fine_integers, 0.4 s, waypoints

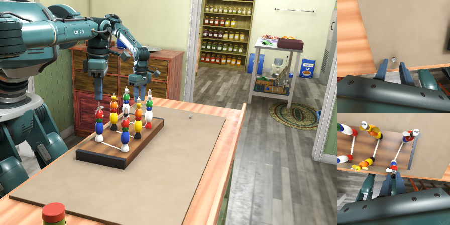R 388 -102 202, 0 0 -100, 35 -94 0, 12. L 342 366 55, 0 0 -100, -33 -94 0, 31. Base. Camera 877 -997 508, -26 91 -33, 95 29 6
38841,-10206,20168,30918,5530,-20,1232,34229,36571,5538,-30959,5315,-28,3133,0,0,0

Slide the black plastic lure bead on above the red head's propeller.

38816,-10206,19316,30920,5528,-23,43,34227,36571,5538,-30967,5318,-32,3133,-1,3,-3
